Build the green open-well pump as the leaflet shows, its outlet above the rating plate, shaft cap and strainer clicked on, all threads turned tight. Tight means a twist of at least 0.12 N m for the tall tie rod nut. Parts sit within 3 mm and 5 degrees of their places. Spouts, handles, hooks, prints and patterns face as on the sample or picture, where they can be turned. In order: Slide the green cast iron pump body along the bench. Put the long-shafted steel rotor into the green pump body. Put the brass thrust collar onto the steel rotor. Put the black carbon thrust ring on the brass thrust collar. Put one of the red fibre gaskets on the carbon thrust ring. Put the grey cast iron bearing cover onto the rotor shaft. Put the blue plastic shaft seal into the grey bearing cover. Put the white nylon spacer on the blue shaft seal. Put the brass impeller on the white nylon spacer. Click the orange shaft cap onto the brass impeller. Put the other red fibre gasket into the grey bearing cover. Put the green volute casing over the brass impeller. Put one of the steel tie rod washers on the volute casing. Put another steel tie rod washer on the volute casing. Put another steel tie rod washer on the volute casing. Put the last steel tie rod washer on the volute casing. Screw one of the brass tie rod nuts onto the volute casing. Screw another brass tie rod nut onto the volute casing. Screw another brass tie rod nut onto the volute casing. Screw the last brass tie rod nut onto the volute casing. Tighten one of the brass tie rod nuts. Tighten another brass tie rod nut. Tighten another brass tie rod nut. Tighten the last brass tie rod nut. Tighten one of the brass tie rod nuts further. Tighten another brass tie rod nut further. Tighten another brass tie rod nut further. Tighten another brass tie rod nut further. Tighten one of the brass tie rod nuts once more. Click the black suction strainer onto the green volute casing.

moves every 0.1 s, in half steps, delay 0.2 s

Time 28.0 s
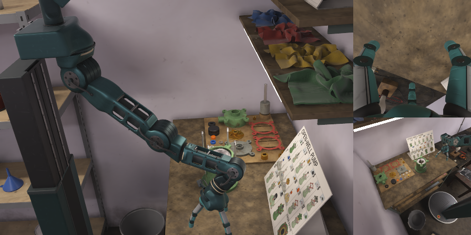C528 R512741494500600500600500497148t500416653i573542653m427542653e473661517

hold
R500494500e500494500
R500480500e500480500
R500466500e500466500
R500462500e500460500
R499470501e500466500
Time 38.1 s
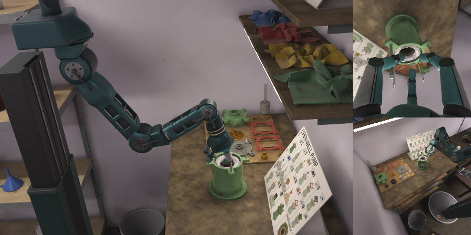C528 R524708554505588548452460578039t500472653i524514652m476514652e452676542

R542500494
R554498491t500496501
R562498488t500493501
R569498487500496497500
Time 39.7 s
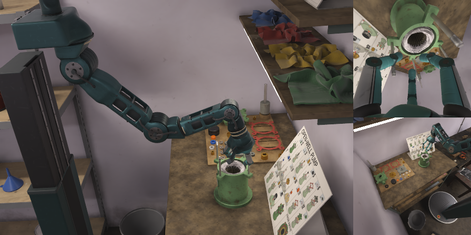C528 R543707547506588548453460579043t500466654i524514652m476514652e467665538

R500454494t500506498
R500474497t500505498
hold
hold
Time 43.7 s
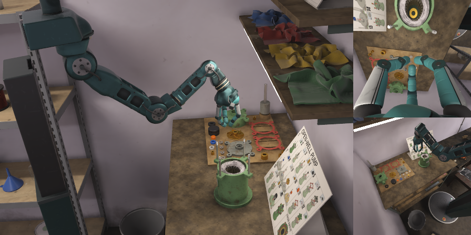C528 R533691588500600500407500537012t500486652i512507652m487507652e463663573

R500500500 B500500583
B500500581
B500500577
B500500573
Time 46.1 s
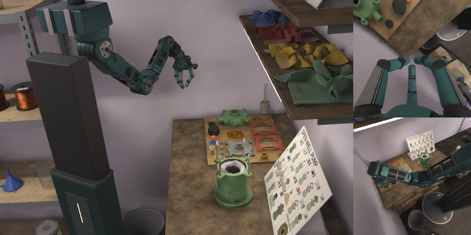C528 R492691692499600499403499474012t500486652i512507652m487507652e444663637

hold
hold
hold
hold
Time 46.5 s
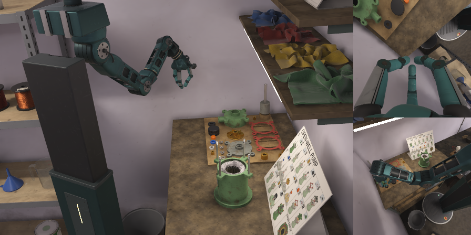C528 R491691691500600500403500474012t500486652i512507652m487507652e443663636

hold
hold
R514498494
R531496483
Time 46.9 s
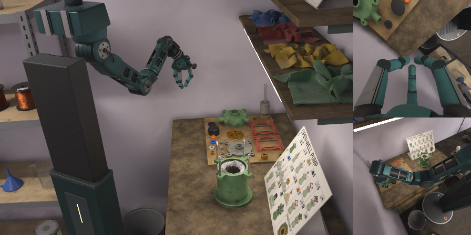C528 R491690690500600500403500474012t500486652i512507652m487507652e443663636

R551502466500498500500
R565514452
R576528443
R582534440500498500500
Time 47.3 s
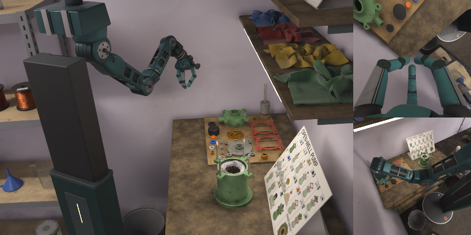C528 R497690687500600500404500473012t500486652i512507652m487507652e446663634

R583540442
R583544445501498499500
R580546445501498499500
R579548443
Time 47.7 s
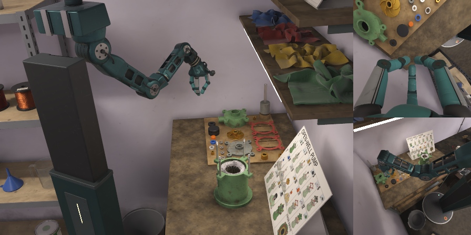C528 R513697675499600499404499472012t500486652i512507652m487507652e454664627

R578550445501498499500
R573556449
R562564457
R547566467499498499500
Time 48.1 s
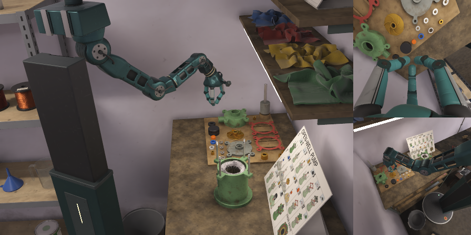C528 R530707664499600500404499471012t500486652i512507652m487507652e461662621

R528556480
R514542491
R504522499
hold
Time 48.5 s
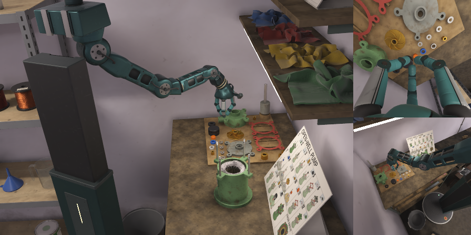C528 R541720657499600499405499470012t500486652i512507652m487507652e468658618

R499500501
hold
hold
hold
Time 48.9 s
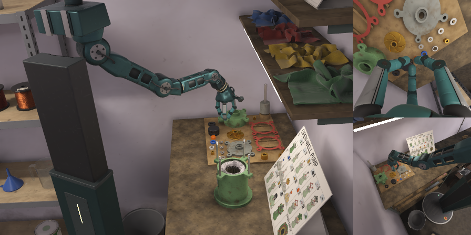C528 R541723656500600500405500470012t500486652i512507652m487507652e468658618

R500504500
R500514500e499518499
R500530500e499536499
R499546499e499548499
R500556500e500544500
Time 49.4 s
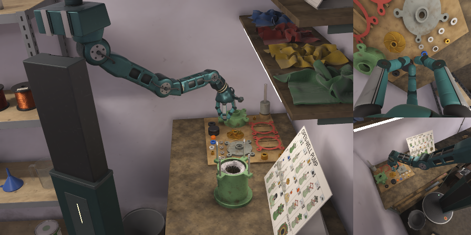C528 R541724657500600500405500470012t500486652i512507652m487507652e468659618

R500556500e501542501
R501548501e500542500
R500544500e500546500
R500544500e499546499
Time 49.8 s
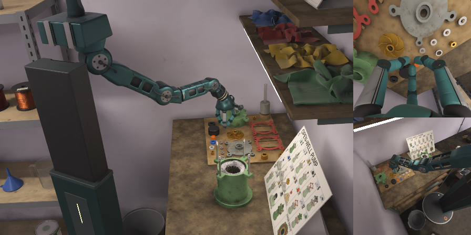C528 R541735656500600500405500470012t500486652i512507652m487507652e468668618

R500538500e499546499
R500524500e499542499
hold
hold
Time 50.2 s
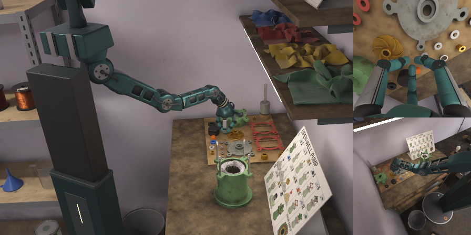C528 R541744656500600500405500470012t500486652i512507652m487507652e468678618

hold
hold
hold
hold
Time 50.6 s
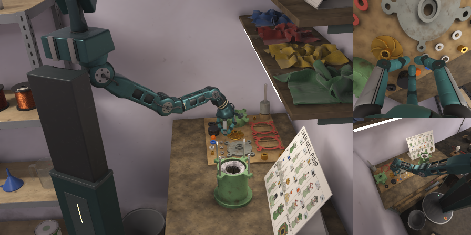C528 R541745656500600500405500470012t500486652i512507652m487507652e468681618

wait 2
R493514504
R489530509
R489538509
R496536504501500499500
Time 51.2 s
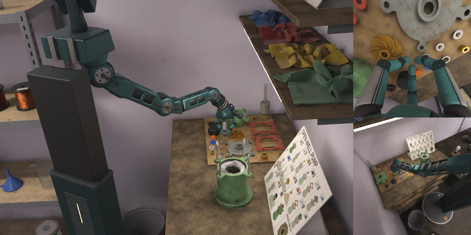C528 R540747657500600500405500470012t500486652i512507652m487507652e468681618

R500530500
R501520496
R506510489
R506504480
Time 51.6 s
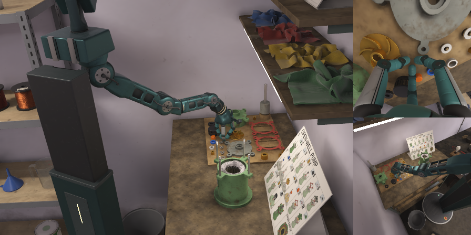C528 R540754658500600500405500470012t500486652i512507652m487507652e468680619

R504502473
R501504470i503502502
R497508477i506504503
R496510487i509505505
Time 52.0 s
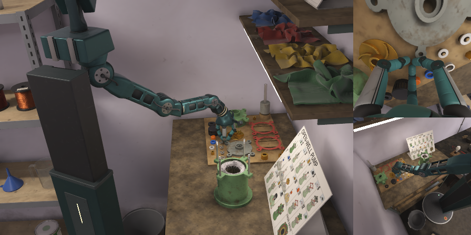C528 R540755654501600501405501470008t500486652i507504649m487507652e468681617

R497512492i511506506
Ri512507506
Ri513508506
Ri514508506
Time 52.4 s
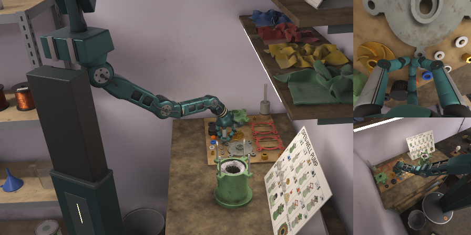C528 R540755653501600501405501470008t500486652i506504649m487507652e467683616

R499512496500500503500i514508506
Ri513508506
Ri513507506
hold
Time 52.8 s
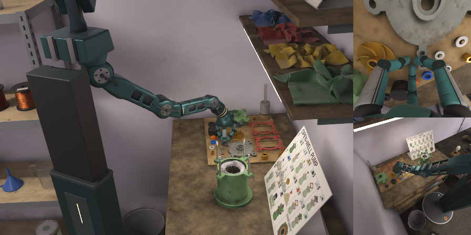C528 R540755653501600501405501470011t500486652i511506651m487507652e467682616

hold
Ri512507505
hold
hold
hold
hold
hold
Ri512507504
hold
hold
Ri513507505
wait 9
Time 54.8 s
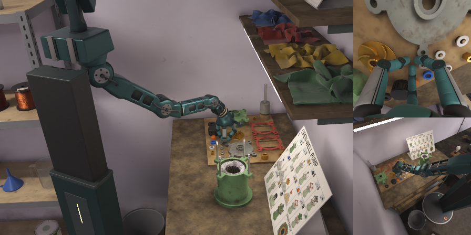C528 R540754653501600501405501470012t500486652i512507653m487507652e467682616

hold
Ri513508504
hold
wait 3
Ri510506504
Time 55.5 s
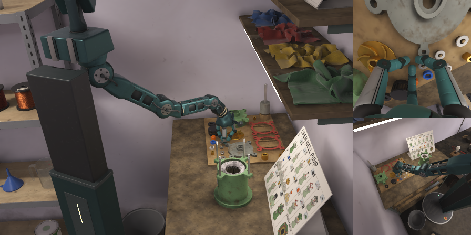C528 R540754653501600500405501470014t500486652i514508653m487507652e467682616

hold
Ri508505504
Ri508504504
R497512494i507504504
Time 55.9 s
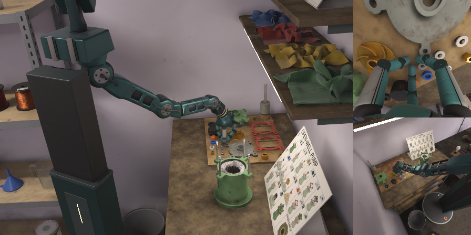C528 R540755653500600500405500470015t500486652i515509653m487507652e467682616

hold
Ri507504503
Ri506504503
hold
Ri506503503
hold
R489512494i505503503
R480512492
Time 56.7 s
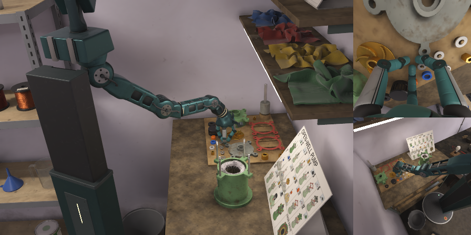C528 R540755653500600501405501470014t500486652i514508653m487507652e467682616

R473512490
R469512492
R475510494
R479512493i506503502
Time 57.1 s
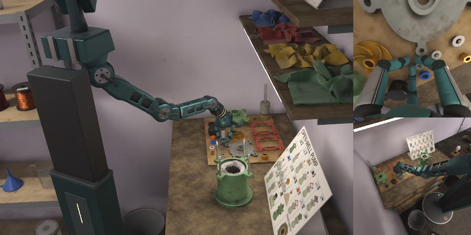C528 R538755651501600501405501470012t500486652i512507653m487507652e464686614

hold
Ri505503502
R479512493m501500500
R472514492499502504500
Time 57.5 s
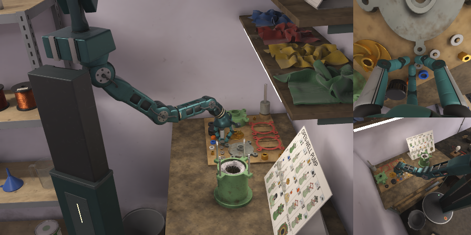C528 R538755651502600501405502470013t500486652i513508653m487507653e462688613

R462514490
R450516487497504506500i504502502
R439516485i503502501
R435516483497504506500
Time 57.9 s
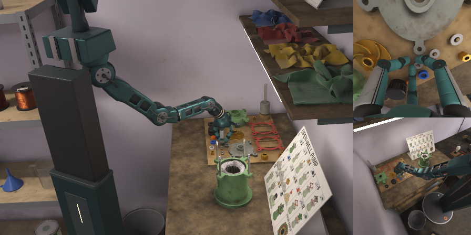C528 R537755651503600502405503470014t500486652i514508653m487507653e461690613

R438516483i503502501m502499499
R450514485i502501501
hold
hold
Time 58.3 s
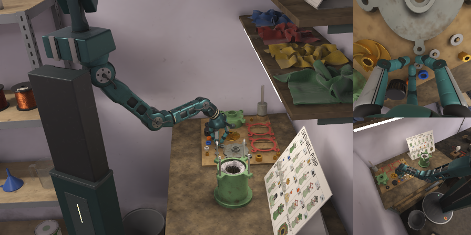C528 R530755650503600502404503473014t500486652i514508653m487508653e454695610

Ri501501501
R475514489497502506500
R465514487i500500501m502499499
R450514485497502506500
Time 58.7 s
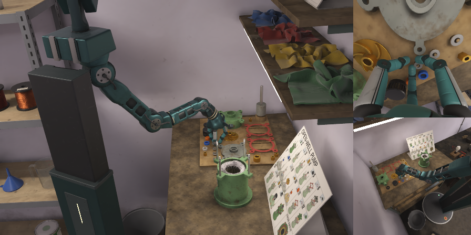C528 R529755650503600501404503473014t500486652i514508653m487507653e453695610

R436514482497504506500m503498499
R428516479
R426516480497504506500
R428516482497504508500i499500500m504498498
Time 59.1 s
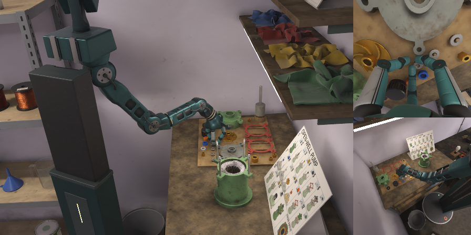C528 R526755649503600502403503475014t500486652i514508653m486508653e450698608

R431516482497504508500
R432516483497504506500
R431514485497504506500
R428514485497504506500
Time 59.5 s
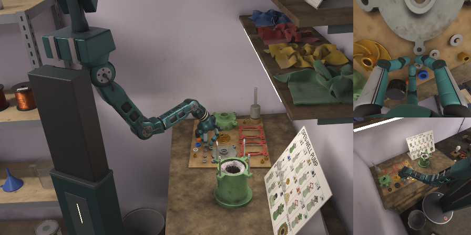C528 R516755647502600502402503478014t500486652i513508653m487508653e441703605

R426514483499504507500i499499500m505497498
R429514483497504506500
R431514485497504506500m505497497
R431514485497504506500
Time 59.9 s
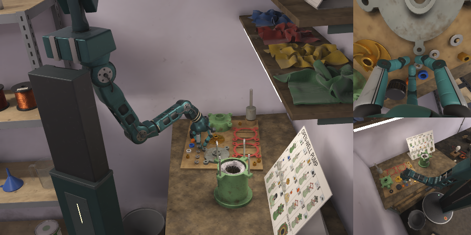C528 R507755645503600502402503481014t500486652i513508653m487508653e434706601

R429514486i498499499
R429514486497504506500
R429514486499504507500
R429514486499504507500m506497497
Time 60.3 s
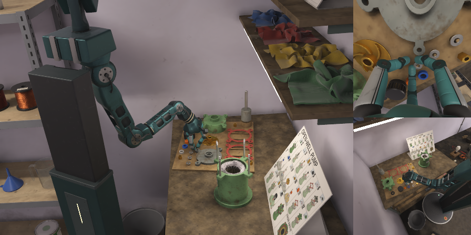C528 R500755644503600502401503484014t500486652i513508653m487508653e429707599

R431514488497504506500i498499500
R429514489497504506500
R429514489497504506500
R429514489497504506500i497498500
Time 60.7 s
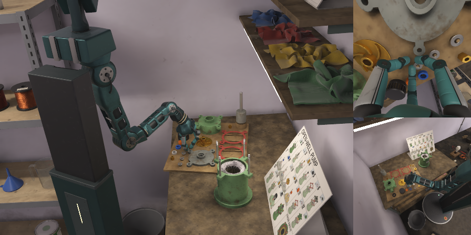C528 R491755643503600502401503487013t500486652i513508652m487508652e423709596

R429514489497504506500m506496498
R429514489
R432514489497502506500m507496497
R438514489497502506500
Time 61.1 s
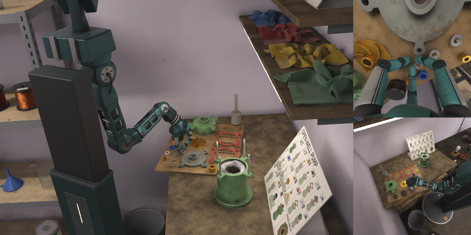C528 R482755642503600501401503490013t500486652i513507653m486508653e418710592

R450514490497502506500m507496497
hold
hold
Rm508495496
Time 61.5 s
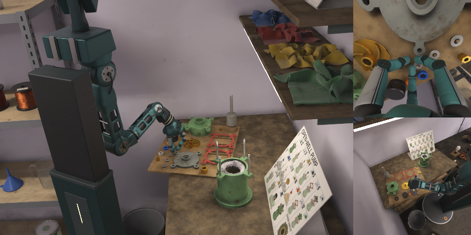C528 R475755642503600501400503492013t500486652i513507653m487508653e415710589

R476514493
R489510497
R503504500i497498499
R504494501
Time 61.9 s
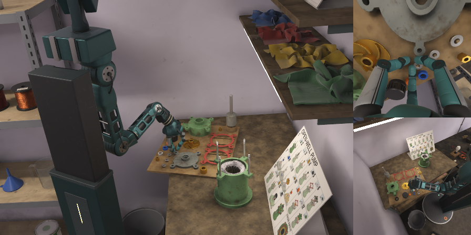C528 R475755642502600501400502492013t500486652i513507653m487508653e415710589

R503480500
R500462500
R500452500m501499499
R500454500i501500500m496503502
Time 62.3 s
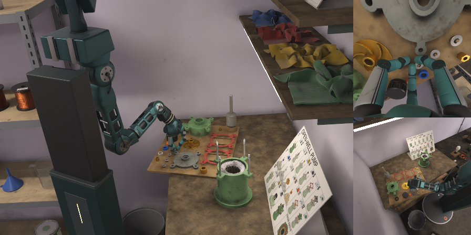C528 R476752642500600500400500492007t500486652i511507653m493504650e417710591

R500466500i502501500m494503503
R500480500m495503503
hold
hold
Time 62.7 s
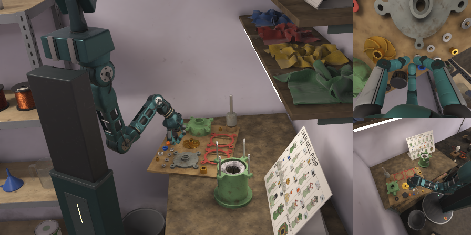C528 R476744642500600500400500492008t500486652i511506652m491505651e419710593

hold
hold
R501484501t500495500i505503500m495503500
R507464504t500489500i510506500m490506500
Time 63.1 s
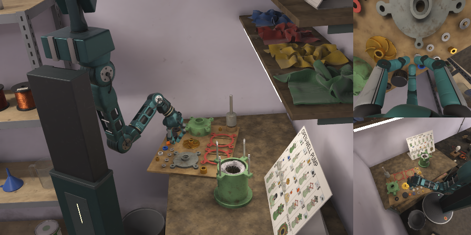C528 R476743642500600500400500492011t500486652i512507652m488507652e419710593

R521442513501498499500t500491500
R538430521500498497500
R557428528500498497500
R569432535501496496500
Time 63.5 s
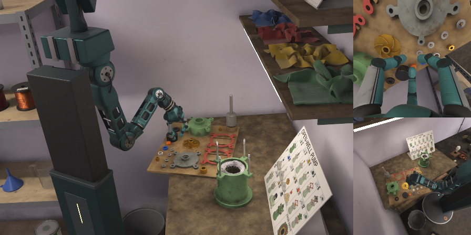C528 R479735644501600501400501491031t500476652i520512652m480512652e422709597

R577438539501494493500
R581442541501496493500
R584448544501496493500
R586452544501494493500
